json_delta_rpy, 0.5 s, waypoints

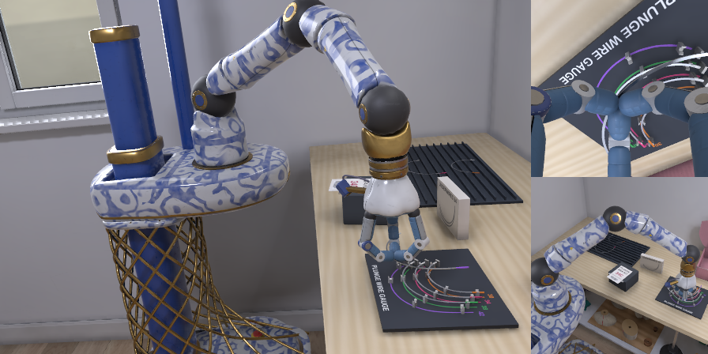R 425 -461 66, 5 -4 -100, 92 38 3, 0, tips 0 -10 133, 7 4 133, -6 3 133. Base. Camera 308 -1174 480, -11 94 -33, 99 8 -10

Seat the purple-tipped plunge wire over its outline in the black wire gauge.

{"arm": {"position": {"x": -6.5, "y": -20.2, "z": -25.2}, "rotation": {"roll": 3.8, "pitch": 2.9, "yaw": 0.6}, "thumb": {"thumb_x": 0.0, "thumb_y": 2.0, "thumb_z": -1.1}, "index": {"index_x": -1.5, "index_y": -1.2, "index_z": -1.6}, "middle": {"middle_x": 2.7, "middle_y": -1.4, "middle_z": -2.3}}, "base": {"forward": -0.1, "left": 0.1, "turn_left": 0.0}}
